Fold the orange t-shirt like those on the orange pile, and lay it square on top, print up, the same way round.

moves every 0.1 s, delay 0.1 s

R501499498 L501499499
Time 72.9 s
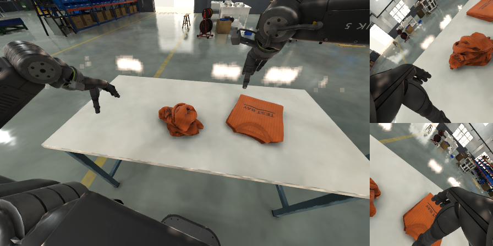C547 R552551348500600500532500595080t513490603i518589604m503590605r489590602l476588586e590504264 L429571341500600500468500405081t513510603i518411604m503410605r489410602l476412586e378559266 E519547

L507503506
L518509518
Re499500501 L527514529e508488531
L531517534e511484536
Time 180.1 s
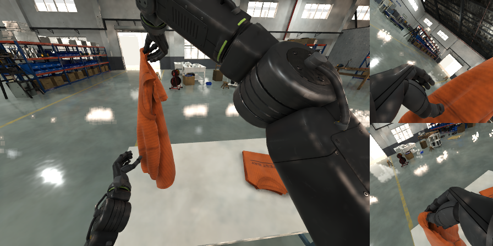C530 R468501370428555541562526574000t513537605i519546607m504544606r490538602l477540592e535512293 L450590338542500591591500458040t513487604i518434605m503434605r490434602l477432592e428633232 E495530

hold
hold
hold
hold
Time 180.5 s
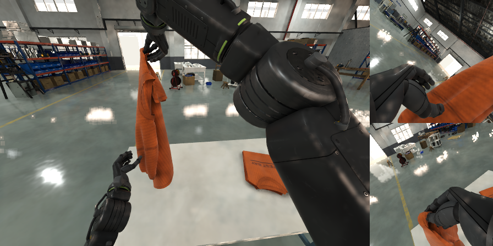C530 R468501370428555541562526574000t513537605i519546607m504544606r490538602l477540592e535512293 L450590338542500591591500458040t513487604i518434605m503434605r490434602l477432592e428633232 E495530

hold
hold
hold
hold
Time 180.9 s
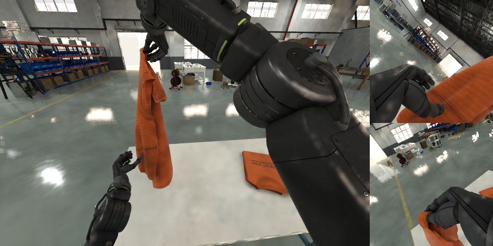C530 R468501370428555541562526574000t513537605i519546607m504544606r490538602l477540592e535512293 L450590338542500591591500458040t513487604i518434605m503434605r490434602l477432592e428633232 E495530

hold
hold
hold
hold
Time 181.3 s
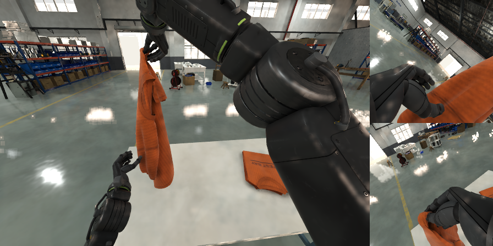C530 R468501370428555541562526574000t513537605i519546607m504544606r490538602l477540592e535512293 L450590338542500591591500458040t513487604i518434605m503434605r490434602l477432592e428633232 E495530

hold
hold
hold
hold
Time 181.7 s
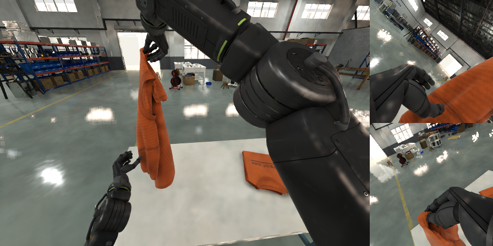C530 R468501370428555541562526574000t513537605i519546607m504544606r490538602l477540592e535512293 L450590338542500591591500458040t513487604i518434605m503434605r490434602l477432592e428633232 E495530

hold
hold
hold
hold
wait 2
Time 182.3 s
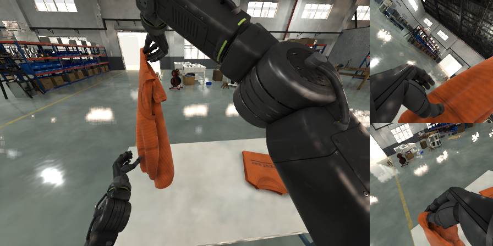C530 R468501370428555541562526574000t513537605i519546607m504544606r490538602l477540592e535512293 L450590338542500591591500458040t513487604i518434605m503434605r490434602l477432592e428633232 E495530

hold
hold
hold
hold
L510499499502496502500t500502500i500498500m500498500r500498500l500499500
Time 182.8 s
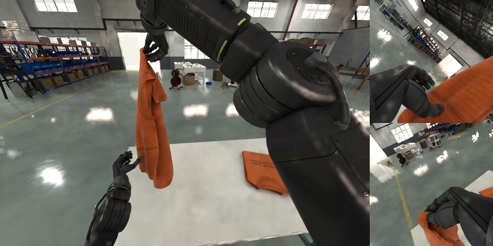C530 R468501370428555541562526574000t513537605i519546607m504544606r490538602l477540592e535512293 L450590338542500591591500458040t513487604i518434605m503434605r490434602l477432592e428633232 E495530

L518499499504491503500t500503500i500497500m500497500r500497500l500497500e529506505
L525499500506487504500t500505500i500496500m500496500r500495500l500498500e533506509
L527498500507486505500t500502500i500498500m500498500r500498500l500498500e528503513
L528499500507486505500t500505500i500495500m500495500r500495500l500497500e523501516
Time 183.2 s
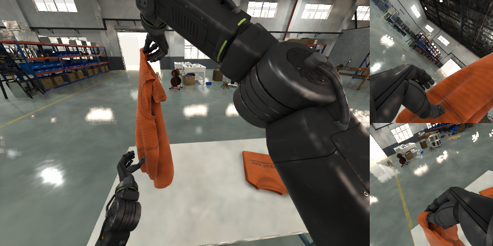C530 R468501370428555541562526574000t513537605i519546607m504544606r490538602l477540592e535512293 L454590338534498594594504466046t513490604i518432605m503431605r490431602l477430592e436634233 E495530

L526499500507487504500t500502500i500498500m500498500r500498500e520500518
L524498502507487504500t500506500i500495500m500495500r500494500l500495499e522499518
L522498504506487504500i500496500r500496500e526498518
L519498508505485505500
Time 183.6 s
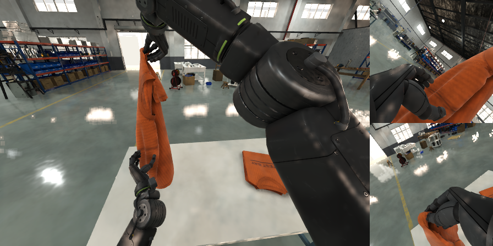C530 R468501370428555541562526574000t513537605i519546607m504544606r490538602l477540592e534512293 L463589339517491598598511484054t513494604i518428605m503428605r490427602l477426591e443634238 E495530

L517499512505484506500l500499500
L513499516505483506500e521491531
L510499517504484505500e512488536
L505498516503489504500l500499500e503488533
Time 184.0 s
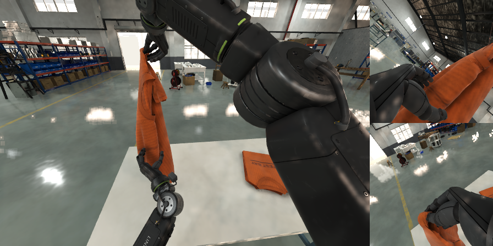C530 R468501370428555541562526574000t513537605i519546607m504544606r490538602l477540592e534512293 L468589344499485599598518504060t513497604i518424605m503425605r490424602l477423591e453633246 E495530

L502498515e498490526
L500499513e495492520
L499499512e495493517
L499499511e497494514
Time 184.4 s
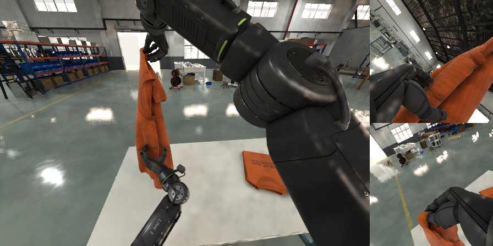C530 R468501370428555541562526574000t513537605i519546607m504544606r490538602l477540592e535512293 L469589349490482598597521514060t513497604i518424605m503425605r490424602l477422591e453629256 E495530

L499499511e500494512
L500499507e501496508
hold
hold
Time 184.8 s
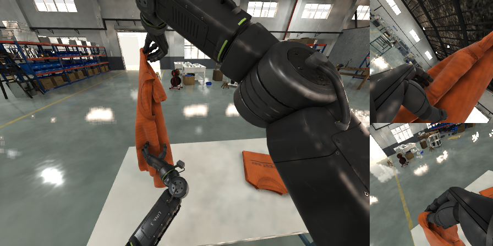C530 R468501370428555541562526574000t513537605i519546607m504544606r490538602l477540592e535512293 L469589354490482598597521514060t513497604i518424605m503425605r490424602l477422591e452627260 E495530

hold
hold
hold
hold
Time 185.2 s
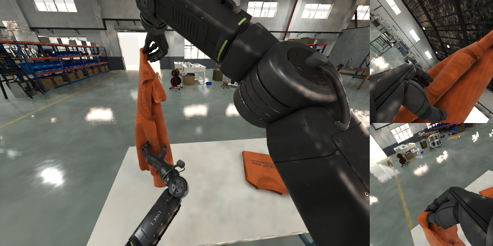C530 R468501370428555541562526574000t513537605i519546607m504544606r490538602l477540592e535512293 L469589354490483598597521514060t513497604i518424605m503425605r490424602l477422591e452627260 E495530

hold
L499499498
hold
hold
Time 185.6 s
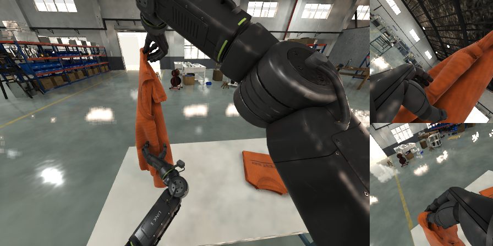C530 R468501370428555541562526574000t513537605i519546607m504544606r490538602l477540592e535512293 L469589354490483598597521514060t513497604i518424605m503425605r490424602l477422591e452627260 E495530

hold
hold
R501499498
hold
L501499499
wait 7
L499499501500499500500
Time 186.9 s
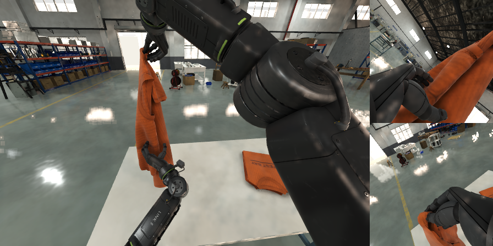C530 R468501370428555541562526574000t513537605i519546607m504544606r490538602l477540592e534512293 L469588354490483598597521513060t513497604i518424605m503425605r490424602l477422591e452627260 E495530

L499498503
L498498505
L498498506500500499500
L498498506
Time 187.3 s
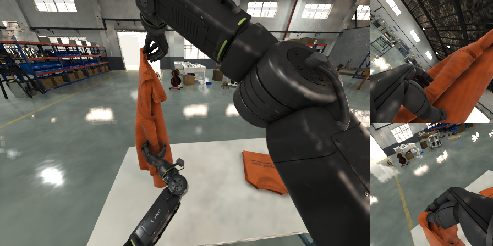C530 R468501370428555541562526574000t513537605i519546607m504544606r490538602l477540592e534512293 L468588355489483598597521514060t513497604i518424605m503425605r490424602l477422591e452627261 E495530

L498498505t500496500i500503500m500503500r500502500l500502501
L498498503t500492501m500502500r500507500l500507501
L498498500t501482499i500509500m500504499
L498498499t502470495i500516499m500508499r500506500l500506500
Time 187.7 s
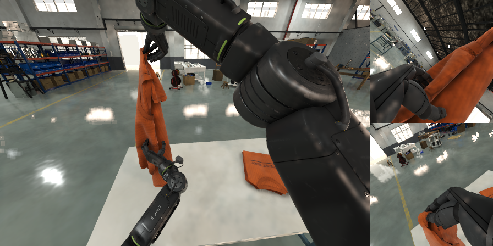C530 R468501370428555541562526574000t513537605i519546607m504544606r490538602l477540592e535511293 L467588357489483598597521514053t513492605i518427605m503427605r490428602l477427592e452626262 E495530

L498498498t503463488i499522497m501513498r500505500l500504500
L497498498i499519496m501514498r500508500l500508500
L497498498t500490497i500511498m500511499r500511500l500510500
L497499498t499505504i500503500r500511500l500511500
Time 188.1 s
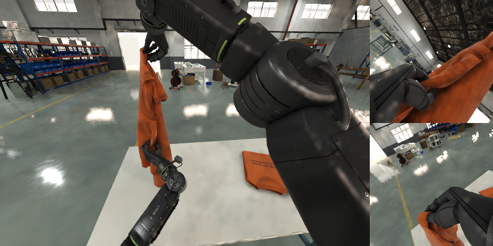C530 R468501370428555541562526574000t513537605i519546607m504544606r490538602l477540592e535512293 L466587357489483598597521514001t515458596i517447603m504441603r490436602l477435592e452626262 E495530

L498499498t498509505i500502500m500502501r500509500l500508500
Lt498509504i500501500m500501501r500506500l500506500
Lt499507503i500499501r500504500l500504500
Lt499506503i500498502m500500501
